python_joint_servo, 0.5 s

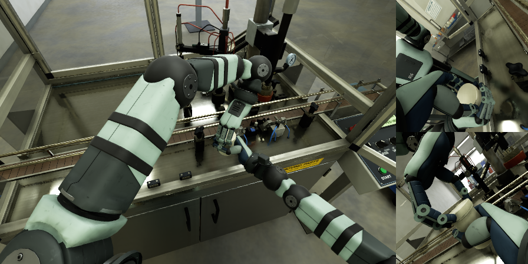R joints 61 16 91 79 -7 -14 -26, 497 184 133, -38 93 3, 93 38 0, 3, tips 12 28 101, 16 48 102, 4 39 102, -10 43 100. L joints 116 3 13 52 -46 -107 -131, 510 156 171, -1 -2 -100, 99 -14 -1, 46, tips 15 -9 105, 18 -68 105, 3 -67 105, -11 -59 101. Torso joints 792. Camera 125 39 623, 58 33 -74, 49 -87 0
right.servo_j([1.062, 0.272, 1.588, 1.381, -0.131, -0.242, -0.449])
right.gripper.move(0.003)
right.move_thumb(0.012, 0.028, 0.101)
right.move_index(0.016, 0.048, 0.102)
right.move_middle(0.004, 0.039, 0.102)
right.move_ring(-0.010, 0.043, 0.100)
left.servo_j([2.022, 0.047, 0.234, 0.915, -0.808, -1.875, -2.293])
left.gripper.move(0.046)
left.move_thumb(0.015, -0.009, 0.105)
left.move_index(0.018, -0.068, 0.105)
left.move_middle(0.003, -0.067, 0.105)
left.move_ring(-0.011, -0.059, 0.101)
torso.move(0.792)

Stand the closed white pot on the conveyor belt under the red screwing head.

right.servo_j([1.067, 0.267, 1.586, 1.354, -0.122, -0.296, -0.436])
right.gripper.move(0.000)
right.move_thumb(0.017, 0.058, 0.086)
right.move_index(0.016, 0.035, 0.098)
right.move_middle(0.004, 0.037, 0.101)
right.move_ring(-0.009, 0.040, 0.099)
left.servo_j([2.031, 0.014, 0.190, 0.915, -0.856, -1.875, -2.340])
left.gripper.move(0.031)
left.move_thumb(0.014, -0.052, 0.089)
left.move_index(0.017, -0.040, 0.098)
left.move_middle(0.004, -0.051, 0.100)
left.move_ring(-0.010, -0.058, 0.102)
